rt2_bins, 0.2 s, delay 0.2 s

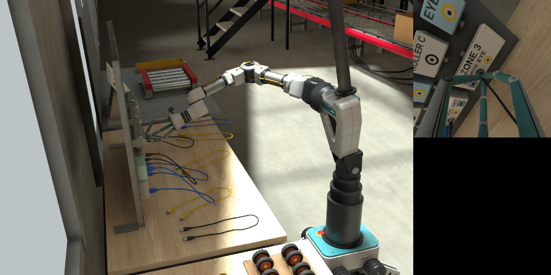R 861 -398 92, 94 -1 -35, -35 0 -94, 5, tips 0 -5 196, 7 3 199, -8 10 199. Base. Camera 964 1561 986, -18 -88 -43, -97 23 -7

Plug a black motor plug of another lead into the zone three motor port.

0 122 127 142 129 131 120 219 128 128 128 129 129 128 129 128 128 128 128 128
